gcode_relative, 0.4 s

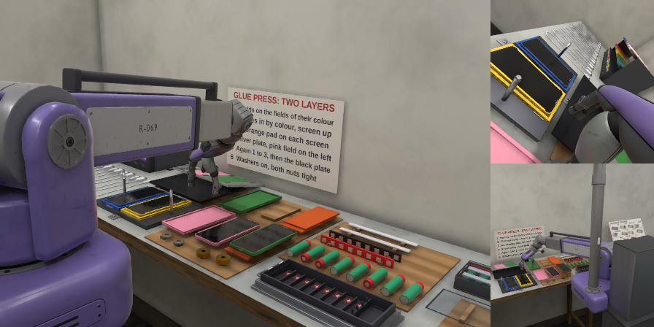R 633 321 862, 9 2 -100, 0 100 2, 70, tips 15 5 122, 24 90 123, 6 90 123, -9 31 78, -18 32 70. Base. Camera -128 -519 1237, 71 65 -27, 68 -73 2

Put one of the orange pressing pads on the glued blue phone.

G91 G1 X42.0 Y-78.9 Z-2.3 A0.1 B0.6 C0.0 S72.4
M100 (middle) 0.0 0.9 0.0
